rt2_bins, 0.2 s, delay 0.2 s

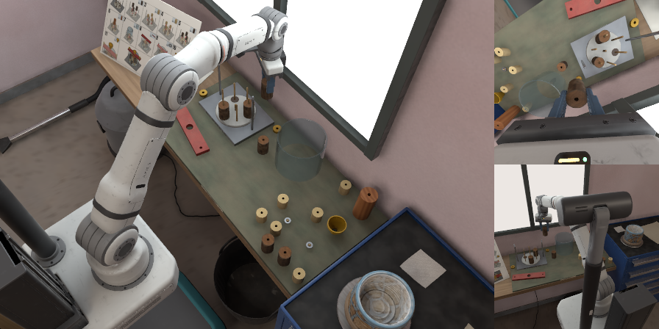R 681 117 267, 0 0 -100, 42 91 -1, 35. Base. Camera 8 -555 1285, 36 41 -84, 75 -66 0

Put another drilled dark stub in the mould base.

0 131 168 115 128 129 125 186 128 128 128
